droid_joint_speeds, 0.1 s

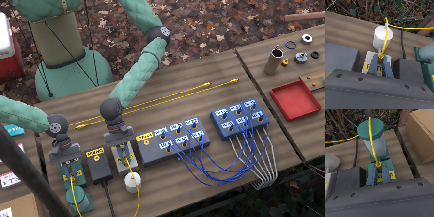R joints 95 39 -113 93 -142 55 89, 997 -231 68, 76 -11 -65, -15 -99 0, 13. L joints 61 18 -61 82 -158 67 48, 1026 -23 70, 76 -11 -65, -14 -99 0, 13. Torso joints 572. Camera 1548 -171 1305, -46 27 -85, 47 88 2

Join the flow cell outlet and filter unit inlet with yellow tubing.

[0.00, 0.00, 0.00, -0.01, 0.00, 0.00, 0.00, 0.78, 0.00, 0.00, 0.00, -0.01, 0.00, 0.00, 0.00, 0.76, 0.000]
